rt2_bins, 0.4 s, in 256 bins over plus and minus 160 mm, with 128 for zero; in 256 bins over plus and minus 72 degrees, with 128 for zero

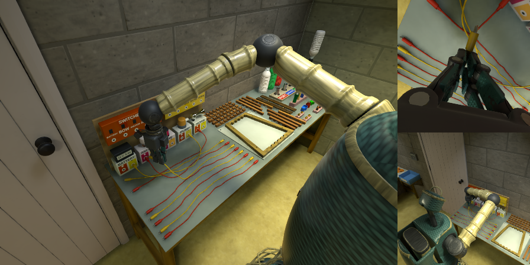R 674 237 139, -2 -1 -100, 50 -87 0, 5. Camera 99 458 762, 63 -46 -63, -59 -81 1

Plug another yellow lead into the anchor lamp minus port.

0 173 98 74 128 128 96 255
